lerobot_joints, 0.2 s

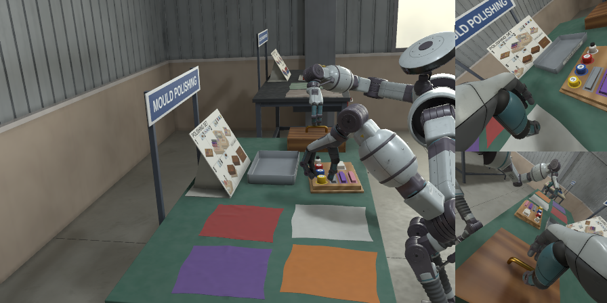R joints 120 49 -69 104 118 -82 -46, 659 -121 137, 0 0 -100, -23 97 0, 38, tips 21 29 153, 30 88 155, 6 87 154. L joints 17 60 61 122 83 -100 -2, 463 599 137, 0 -1 -100, -98 17 0, 42, tips 21 -26 153, 30 -89 155, 5 -89 154. Torso joints 294. Base. Camera 111 2077 733, 41 -85 -31, -91 -42 -6
{"right_j1.pos": 119.6, "right_j2.pos": 49.1, "right_j3.pos": -68.9, "right_j4.pos": 104.4, "right_j5.pos": 117.7, "right_j6.pos": -81.9, "right_j7.pos": -46.3, "right_grip.pos": 32, "right_thumb_x.pos": 20.9, "right_thumb_y.pos": 28.7, "right_thumb_z.pos": 153.5, "right_index_x.pos": 30.3, "right_index_y.pos": 87.6, "right_index_z.pos": 154.9, "right_middle_x.pos": 5.8, "right_middle_y.pos": 87.1, "right_middle_z.pos": 154.3, "left_j1.pos": 17.2, "left_j2.pos": 59.5, "left_j3.pos": 60.8, "left_j4.pos": 121.7, "left_j5.pos": 82.8, "left_j6.pos": -100.1, "left_j7.pos": -2.3, "left_grip.pos": 36, "left_thumb_x.pos": 21.2, "left_thumb_y.pos": -26.3, "left_thumb_z.pos": 153.3, "left_index_x.pos": 30.0, "left_index_y.pos": -89.2, "left_index_z.pos": 154.6, "left_middle_x.pos": 5.5, "left_middle_y.pos": -89.0, "left_middle_z.pos": 154.2, "t1.pos": 294.2, "forward.pos": 0.0, "left.pos": 0.0, "turn_left.pos": 0.0}

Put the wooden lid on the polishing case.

{"right_j1.pos": 120.1, "right_j2.pos": 49.2, "right_j3.pos": -69.8, "right_j4.pos": 104.2, "right_j5.pos": 117.8, "right_j6.pos": -81.4, "right_j7.pos": -46.7, "right_grip.pos": 32, "right_thumb_x.pos": 21.1, "right_thumb_y.pos": 28.0, "right_thumb_z.pos": 153.5, "right_index_x.pos": 30.3, "right_index_y.pos": 87.5, "right_index_z.pos": 154.9, "right_middle_x.pos": 5.8, "right_middle_y.pos": 87.2, "right_middle_z.pos": 154.3, "left_j1.pos": 17.2, "left_j2.pos": 59.6, "left_j3.pos": 60.9, "left_j4.pos": 121.7, "left_j5.pos": 82.8, "left_j6.pos": -100.1, "left_j7.pos": -2.2, "left_grip.pos": 36, "left_thumb_x.pos": 21.5, "left_thumb_y.pos": -26.0, "left_thumb_z.pos": 153.3, "left_index_x.pos": 29.9, "left_index_y.pos": -89.8, "left_index_z.pos": 154.6, "left_middle_x.pos": 5.5, "left_middle_y.pos": -88.3, "left_middle_z.pos": 154.2, "t1.pos": 293.6, "forward.pos": 0.0, "left.pos": 0.0, "turn_left.pos": 0.0}
